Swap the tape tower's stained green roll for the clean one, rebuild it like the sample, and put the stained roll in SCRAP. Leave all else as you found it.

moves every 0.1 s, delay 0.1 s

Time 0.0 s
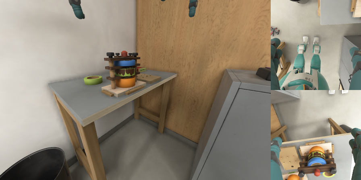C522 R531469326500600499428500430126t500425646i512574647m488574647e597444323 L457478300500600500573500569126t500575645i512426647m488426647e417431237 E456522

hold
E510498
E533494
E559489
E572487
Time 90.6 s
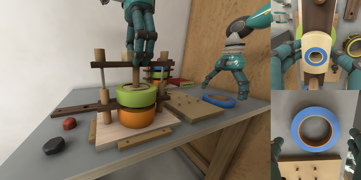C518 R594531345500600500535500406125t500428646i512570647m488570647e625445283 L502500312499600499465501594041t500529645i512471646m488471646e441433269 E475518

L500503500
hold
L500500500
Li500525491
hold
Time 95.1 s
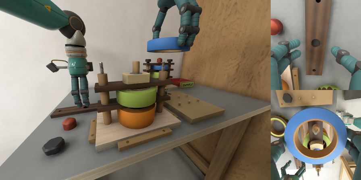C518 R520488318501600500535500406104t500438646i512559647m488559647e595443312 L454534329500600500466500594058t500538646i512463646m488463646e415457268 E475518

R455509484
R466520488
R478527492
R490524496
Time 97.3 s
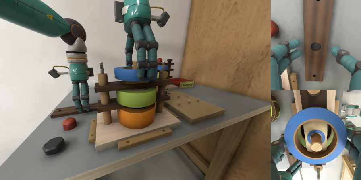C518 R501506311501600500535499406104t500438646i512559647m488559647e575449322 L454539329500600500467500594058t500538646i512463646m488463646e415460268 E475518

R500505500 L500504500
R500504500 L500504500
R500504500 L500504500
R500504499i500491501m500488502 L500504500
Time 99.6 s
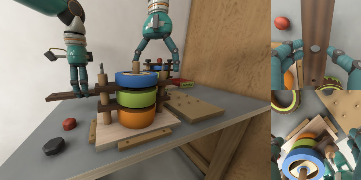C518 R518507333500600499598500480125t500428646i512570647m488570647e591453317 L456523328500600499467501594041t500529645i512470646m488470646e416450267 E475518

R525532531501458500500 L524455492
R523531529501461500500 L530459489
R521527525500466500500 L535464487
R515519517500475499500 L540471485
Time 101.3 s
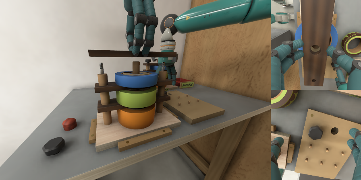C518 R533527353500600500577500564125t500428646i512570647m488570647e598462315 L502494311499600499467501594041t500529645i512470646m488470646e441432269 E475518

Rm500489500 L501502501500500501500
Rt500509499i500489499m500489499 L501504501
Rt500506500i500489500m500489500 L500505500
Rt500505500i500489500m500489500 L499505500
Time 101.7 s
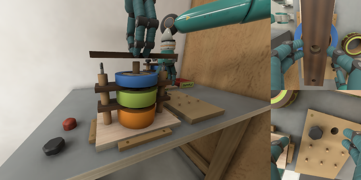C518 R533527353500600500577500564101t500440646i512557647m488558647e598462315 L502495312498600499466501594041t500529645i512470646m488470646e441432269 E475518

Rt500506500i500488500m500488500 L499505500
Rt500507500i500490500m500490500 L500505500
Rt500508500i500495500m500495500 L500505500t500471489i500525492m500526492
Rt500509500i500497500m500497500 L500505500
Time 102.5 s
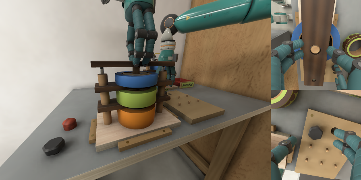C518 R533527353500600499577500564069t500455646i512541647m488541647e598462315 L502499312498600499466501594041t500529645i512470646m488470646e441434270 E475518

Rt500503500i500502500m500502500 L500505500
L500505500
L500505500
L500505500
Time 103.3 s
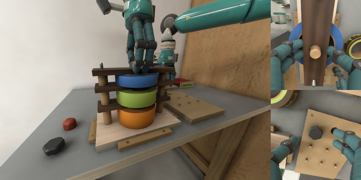C518 R533527353500600500577500564066t500458646i512540647m488540647e598462315 L502503312498600499466501594041t500529645i512470646m488470646e441436271 E475518

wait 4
R500501500t500501500i500499500m500499500 Lt500473490i500524493m500524493
R500504499t500509500i500495500m500491500 Lt500487496i500512497m500512497
R500509498t500510500m500495500 L500499500t500501500i500500501m500500501
R500515499t500505500i500495500m500495500 Lt500501500i500498500m500498500
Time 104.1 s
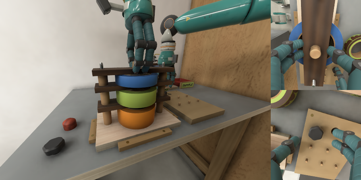C518 R533528352500600499577500564058t500462646i512538647m488537647e598462315 L502503312499600499466501594042t500530645i512470646m488470647e441436271 E475518

R500518500t500504500i500495500m500495500 Lt500502500i500497500m500497500
R500515500i500495500 Lt500503500i500496500m500496500
R500510500t500504499i500498499m500497499 L500499500t500507500i500494500m500494500
Rt500514497i500491498m500491498 L499493499i500496500m500496500
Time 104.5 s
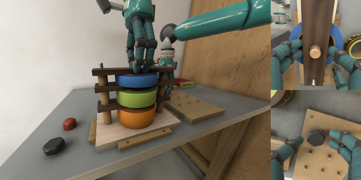C518 R533535352500600499577500564048t500468646i512533647m488532647e597465315 L502503312498600499466501594050t500533645i512466647m488466647e441436270 E475518

R500501500t500501500i500498500m500499500 L496487497501499500500
Rt500497501 L486482492501497500500
L475481485500495500500
L466487480500493499500
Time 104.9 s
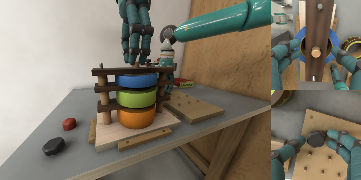C518 R533535352500600499577500564042t500471645i512530646m488529646e597466315 L497497309498600500463500593058t500538645i512463647m488463647e437433269 E475518

Rm500501500 L460496477500492499500
L458505475499492500500
L458510475499492500500
L461516477499492500500
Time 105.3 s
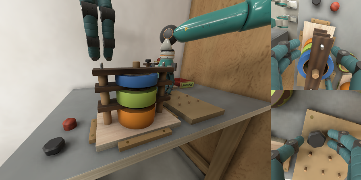C518 R533535352500600499577500564044t500469646i512530647m488530647e597466315 L478497297500600500451500587058t500538645i512463647m488463647e414429258 E475518

L464523479499492500500
L468531482500493500500
L472537484500495500500e477512488
L479541488500496500500
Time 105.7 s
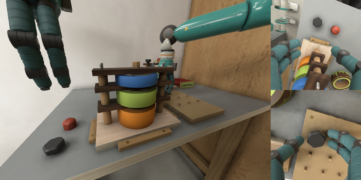C518 R533535352500600499577500564044t500469646i512530647m488530647e597466315 L465508290500600500443500582058t500538645i512463647m488463647e404432252 E475518

R500500500 L486544492500497500500
L491542495
L495535497
L498525499
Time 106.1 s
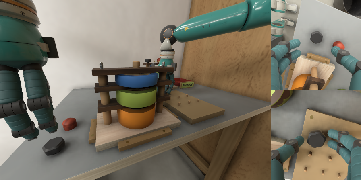C518 R533535352500600499577500564044t500469646i512530647m488530647e597466315 L459526286500600500440500580058t500538645i512463647m488463647e398440251 E475518

L500516499
L500507500500499500500
L500502500
hold
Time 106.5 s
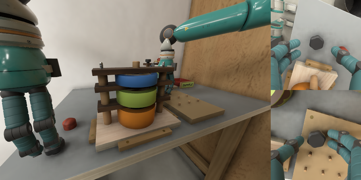C518 R533535352500600499577500564044t500469646i512530647m488530647e597466315 L459532286500600499439500580058t500538645i512463647m488463647e398445253 E475518

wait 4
R501501500
hold
hold
hold
L499504501500500501500t500495500i500505500m500505500
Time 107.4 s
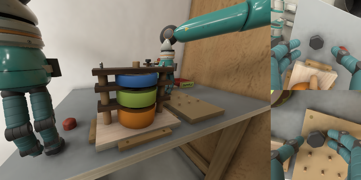C518 R533536352500600499577500564044t500469646i512530647m488530647e597466315 L459532286500600500439500580058t500538645i512463647m488463647e398445253 E475518

L499509502
L500515502t500495500i500505500m500505500
L500518501
L499515500t500488498i500510498m500510498e503506504
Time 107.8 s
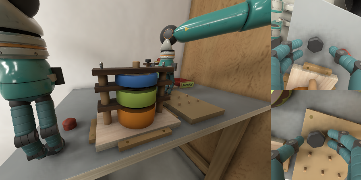C518 R533536352500600499577500564044t500469646i512530647m488530647e598466315 L458537287499600499439500580049t500533645i512467647m488468647e398447254 E475518

L500510500t500495499i500505499m500505499
Lt500501500i500500501m500499500
Lt500505501i500496501m500496501
hold
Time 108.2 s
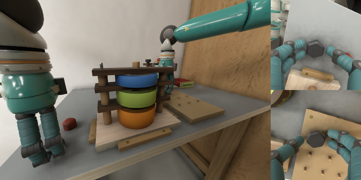C518 R533536352500600499577500564044t500469646i512530647m488530647e597466315 L458540287499600499439500580040t500529645i512472647m488472646e399449255 E475518

hold
R499499500t500505500i500496500m500496500 L499500499500501500500t500497501i500505500m500504500
Rt500513500i500488500m500488500 L499500499501501499500t500489501i500512500m500512500
Rm500488500 Lt500488500i500512500m500512500
Rt500513500i500488500m500488500 L500500500499500500500t500487500i500513500m500512500
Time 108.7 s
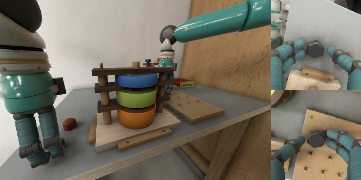C518 R533535352500600499577500564036t500473646i512526647m488527647e597466315 L458540287500600500440500580037t500528646i512474647m488474647e398449255 E475518

Rt500503498i500499499m500499499 L500500500499500501500t500497499i500502499m500502499
Rt500508496i500495498m500495498 Lt500492496i500505497m500506497
Rt500514494i500490496m500491496 Lt500486494i500509496m500510496
Rt500515494i500489496m500489496 Lt500485494i500510496m500511496
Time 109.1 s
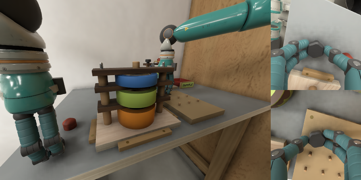C518 R533535352500600499577500564027t500478646i512522647m488522647e597466315 L458540287499600500440500580026t500523646i512479647m488479647e399449255 E475518

Rt500515494i500487496m500488496 Lt500485494i500511496m500512496
R500499500 L501498500
R500493500 L501492500t500485495i500511497
R500484500500499499500t500515495 L501483500500499500500
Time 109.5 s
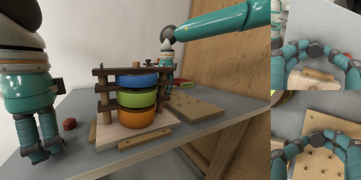C518 R533535352500600499577500564025t500480645i512522647m488521646e597466315 L458540287499600500440500580025t500521645i512480646m488479646e399449255 E475518

R499470497500495499500 L502469501500497500500
R497459493500490500500 L504457503500495500500
R495456486500478500500 L506450505500493500500
R492458479500465500500 L509450507500490500500e508471494
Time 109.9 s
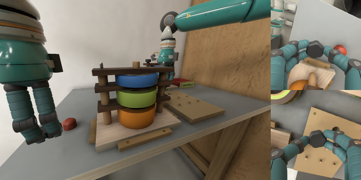C518 R533523351501600500572500570025t500480645i512522647m488521646e598461315 L459527287499600500437500578025t500521645i512480646m488479646e399442252 E475518

R490458475499457500500 L512451509500486500500
R490458473499455500500 L514453510500484500500
R490460473499454500500e497485499 L514458510500483500500
R490460473499454500500e495485500 L515462511500483500500
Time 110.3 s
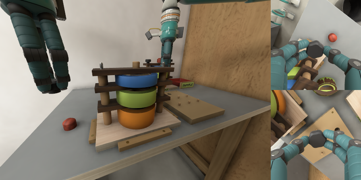C518 R529504340500600500519500598025t500480645i512522647m488521646e598455314 L464506291499600500423500564025t500521645i512480646m488479646e403430251 E475518

R490460473499454500500e491487502 L515466511500483500500
R489460473499453500500e490488503 L515468511500482500500
R489464473500455500500e489488503 L515470511500482500500
R491472475500458500500e490486502 L514474511500482500500
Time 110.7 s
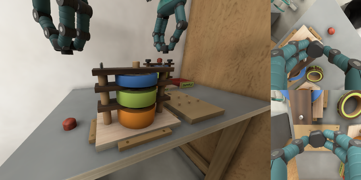C518 R524486328500600500450500587025t500480645i512522647m488521646e595448314 L471490296499600500409499541025t500521645i512480646m488479646e411422251 E475518

R493489481499467499500e494490501 L514478511500483500500
R495508486499476499500 L515484511500483500500
R497523492499486500500 L514495511501483500500
R499530497500494501500 L512507510501485500500
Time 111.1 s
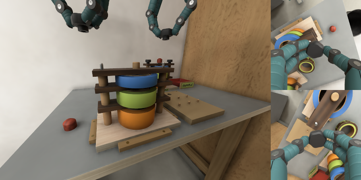C518 R521481319501600500414501551025t500480645i512522647m488521646e592445315 L477480301499600499401499515025t500521645i512480646m488479646e420418253 E475518

R500525500 L509520507500489500500
R500516500 L506529504500493500500
R500507500 L502526502
R500502500 L500517501
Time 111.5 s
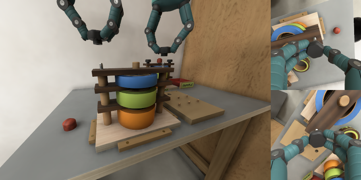C518 R521492318500600500411500546025t500480645i512522647m488521646e594450315 L481489304499600499400499497025t500521645i512480646m488479646e424421258 E475518

L500508500
hold
hold
hold
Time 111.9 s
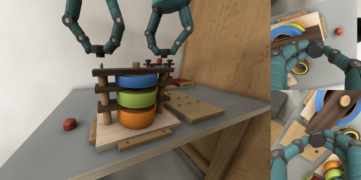C518 R521492318500600500411500546025t500480645i512522647m488521646e594450315 L481493304499600499400499497025t500521645i512480646m488479646e424422258 E475518

R500501500 L500500500501499499500
R500502500 L499500500502499497500
R501504500501501501500 L499501500502499497500
R501505500 L500502500
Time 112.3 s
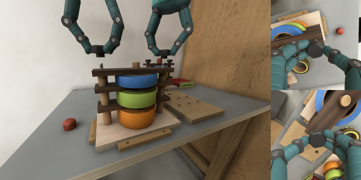C518 R521493318500600500411500546025t500480645i512522647m488521646e594450315 L481493304502600501400502496025t500521645i512480646m488479646e422422257 E475518

R500505500 L500503500
R500505500 L500505500
R500506500 L500506500
R500506500 L500506500
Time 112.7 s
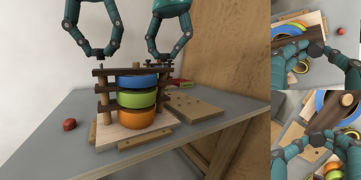C518 R521495318499600501412499547025t500480645i512522647m488521646e595451314 L481494304502600502400502495025t500521645i512480646m488479646e421422257 E475518

R500505500 L500505500
R500505500 L500505500
R500504500 L500506500
L500506500
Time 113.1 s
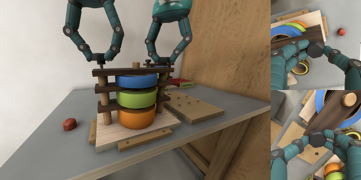C518 R521498318499600501412499547025t500480645i512522646m488521646e596452314 L481497304502600502400502495025t500521645i512480646m488479646e421423258 E475518

L500504500
hold
hold
R500501500500524500500e500495499 L500501501500525500500
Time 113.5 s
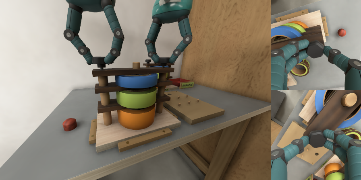C518 R521498318499600501412499547025t500480645i512522646m488521646e596452314 L481498304502600502400502495025t500521645i512480646m488479646e421424258 E475518

R500501500499549500500 L500501501501550501500
R499501500499558501500 L501501501502558501500e495513505
R499501500500559501500 L501501501501559501500
R500501501500560501500e500494498 L501501501501559501500
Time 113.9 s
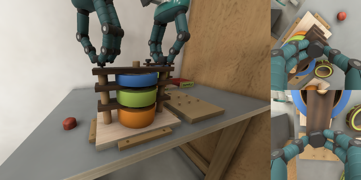C518 R521497318499600500462499592025t500480645i512521646m488521646e596449314 L481497304502600502420501561024t500521645i512480646m488479646e419427260 E475518

R500501501499560501500 L501501501502559501500
R500501501499559501500 L501501500502559501500
R500501501499560500500 L501501500501560501500
R500501501500559500500e500494499 L501501500501559502500
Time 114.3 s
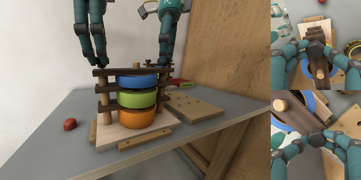C518 R521498318499600500549500587025t500479645i512521646m488521646e596448314 L482498304503600502498498600024t500521645i512480646m488479646e417434262 E475518

R501501501500559500500 L501501500501558501500
R501500501500559501500 L501501499501559501500
R501501501499559501500 L501501499502560501500
R501501501499559501500e501494498 L501501499502559501500e498508502
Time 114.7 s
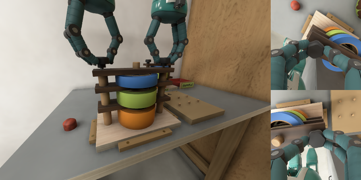C518 R520498318499600501599501517025t500479646i512521646m488520646e596447313 L482498304503600501577497564024t500521645i512480646m488479646e417439264 E475518

R501501501499559500500 L500501499501558501500
R502501501499559500500 L500501499501559501500
R502501501499559500500 L500502499501559501500
R502501500500559500500e501493497 L500502499502559501500
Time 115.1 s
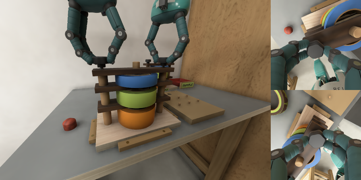C518 R520498319499600500575501434025t500479646i512521646m488520646e596445313 L482498304503600501598498481024t500521645i512480646m488480646e416443265 E475518

R502501500500559501500 L499501499502559501500e498507501
R502501500499559501500 L499501499501559501500
R502501499499559501500 L499502499501559502500
R501501499499559500500 L499502500501559501500
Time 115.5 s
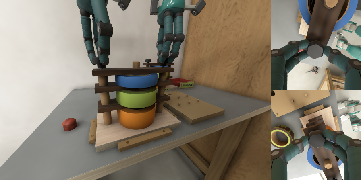C518 R521498319499600501496501400025t500479646i512521646m488520646e596442311 L482498304503600501547500412024t500521645i512480646m488480646e416447266 E475518

R501501499499559500500 L499501500501559501500
R501501499499559501500 L499501500502559501500
R501501499499554501500e501495497 L499502500502555501500e500504501
R500501499499534500500 L499502501501534501500
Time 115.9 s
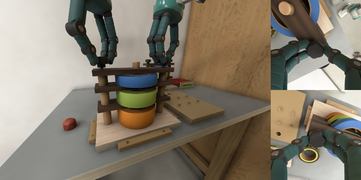C518 R521498319499600501420500440025t500479646i512521646m488520646e596441311 L482498304503600502461502408024t500521645i512480646m488479646e415451267 E475518

R500501499500512500500 L499501501500512500500
L500501501500502500500
hold
Rt500512496i500491497m500493498 Lt500489496i500509497m500509497
R500500500t500504499i500497499m500497499 L500501500500499500500t500496499i500503499m500503499
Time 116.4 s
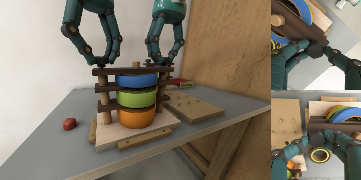C518 R521498319499600501409500458025t500479646i512521646m488520646e596440311 L482498304503600501443503418024t500521645i512480646m488479646e415451267 E475518

R500500500500498500500t500499500i500501500m500501500 L500501500500497500500t500501500i500499500m500499500
R500500500500494500500t500498500i500502500m500502500 L500501500500494500500t500502500i500498500m500498500
R500500500500487500500t500497500i500503500m500503500 L500501500500488500500t500503500i500497500m500497500
R500500500500470500500t500496500i500504500m500504500 L500500500500469500500t500504500i500496500m500496500
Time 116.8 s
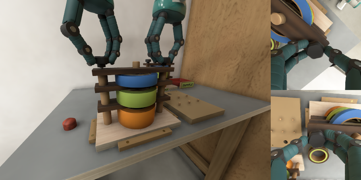C518 R521498319499600501412500452029t500477646i512523647m488523646e596440311 L482498304502600501448502414029t500524645i512478647m488477646e415451267 E475518

R499500501500452499500t500494500i500505500m500506500 L500499500499451499500t500504500i500495500m500495500
R499500501501444499500t500496500i500503500m500503500 L501499500499444499500t500503500m500497500
R499500500501442499500e500502501 L500500500499443499500t500502500
R500500500501442499500 L500500500499442499500
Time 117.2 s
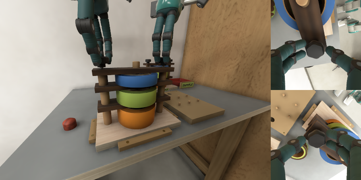C518 R521498319499600501465500406039t500472646i512527647m488528646e596442312 L482498304502600502518501402037t500528646i512474647m488473646e416449266 E475518

R500500500500443500500 L500500500499442499500e500489497
R500501500500442499500 L501500501499442498500
R500501500501442499500 L501500501499442498500
R499500500501442500500e498503501 L500501501498443499500
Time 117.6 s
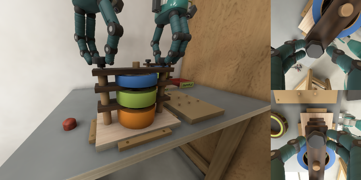C518 R521498319500600501550501414039t500471646i512527647m488527646e596443312 L482498304503600502587499451038t500528646i512473647m488473646e416445265 E475518

R499500499501443499500 L500500500498443499500
R500500499501442499500 L500499500499442499500
R500500499500442499500 L499500500499442499500e502488497
R500500499500442499500 L500500501498442499500
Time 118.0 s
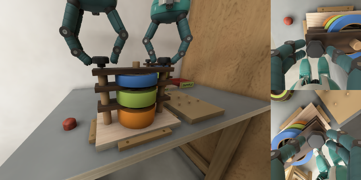C518 R521498319499600501599501483039t500471646i512527647m488527646e596445313 L482498304502600502594497535038t500528646i512473647m488473646e416442265 E475518

R500500499500442499500e501502501 L500500501498442499500
R501501500500442499500 L500500500499442499500
R500500500501443500500 L499500500499443499500
R500501499501442500500 L499500500499442499500
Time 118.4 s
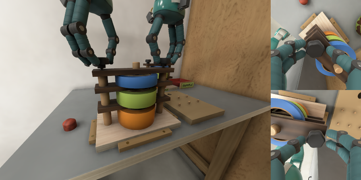C518 R521498318500600500576500565039t500471646i512527647m488527646e595447313 L482498304502600502532498595038t500528646i512473647m488473646e417437263 E475518

R501500500501442499500e501501500 L499499500499442499500
R501500500500442499500 L499500500498442499500
R500499500500442499500 L500500500498442499500e505486496
R501500500501443499500 L500500500499443499500
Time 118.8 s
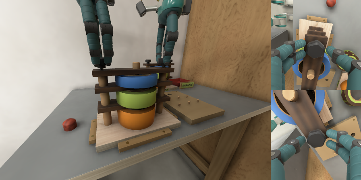C518 R521498318499600500498500600039t500471646i512527647m488527646e596449314 L481499304502600501448500585038t500528646i512473647m488473646e418433262 E475518

R501500500501443499500 L500500499499443499500
R501501500500442499500 L500501499498443499500
R500500501500446499500 L499500500499446499500e507486495
R500500501500467500500e500500500 L500500500499466499500
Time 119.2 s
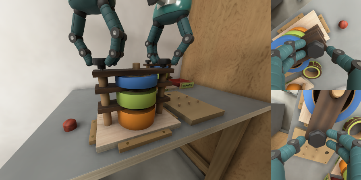C518 R521498318499600501422499563039t500471646i512527647m488527646e596451314 L482499304502600501401502516038t500528646i512473647m488473646e420427260 E475518

R500500500500488500500
hold
L500500500500500500500
hold
L500500500
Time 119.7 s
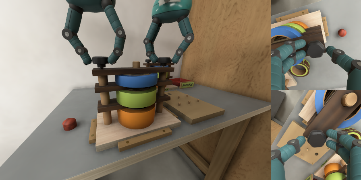C518 R521498318499600501412499547039t500471646i512527647m488527646e596451314 L481498304503600501400503495038t500528646i512473647m488473646e421424259 E475518

Rt500505499i500496500m500496500 Lt500496500i500504500m500504500
R500500500500501500500t500513500i500488500m500488500 L500500500500501500500t500488500i500512500m500511500
R500500500500502500500i500488500 L500500500500503500500t500488500i500512500m500511500
R500500500500504500500t500508500i500489500m500489500 L500500500500504500500t500492500i500511500m500511500
R500501500500509500500t500505497i500496498m500498498 L500501500500508500500t500495497i500502498m500502498
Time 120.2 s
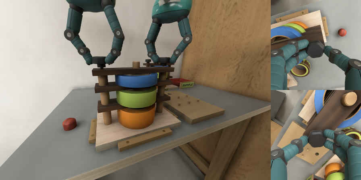C518 R521498318499600501412499548027t500478647i512522648m488521647e596451314 L481498304502600501400503497026t500523646i512479647m488479647e421424259 E475518

R500501499499527500500t500511495i500492496m500494497 L500501500501527501500t500489495i500506496m500505497
R500501499499547501500t500516493i500489495m500491496 L500501501502548501500t500484493i500510495m500509496
R500500500500556501500t500514494m500490496 L500500501501556501500t500485494
R499500500500558501500t500516494i500487496m500488496e501493498 L501500500501558501500t500485495i500512497m500511497
